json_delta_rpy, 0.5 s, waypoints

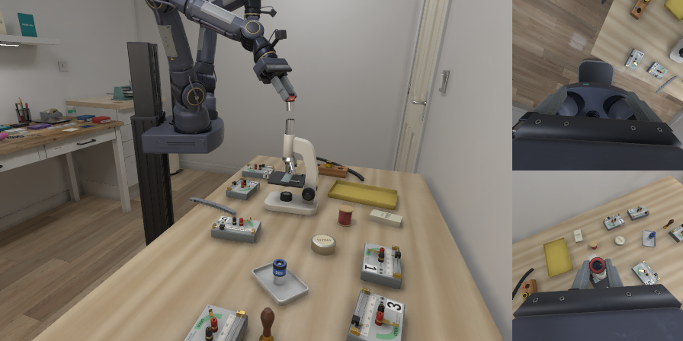R 407 -519 353, 48 -47 -74, -70 -71 0, 27. L 309 -3 497, 0 0 -100, 0 -100 0, 110. Camera 280 -1419 441, 4 94 -34, 100 -3 2

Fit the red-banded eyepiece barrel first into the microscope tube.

{"right": {"position": {"x": 1.9, "y": -4.1, "z": -12.0}, "rotation": {"roll": -0.5, "pitch": 0.0, "yaw": -0.2}, "grip": 0.18}, "left": {"position": {"x": -0.3, "y": 0.4, "z": 0.1}, "rotation": {"roll": -0.1, "pitch": 0.0, "yaw": 0.0}}}
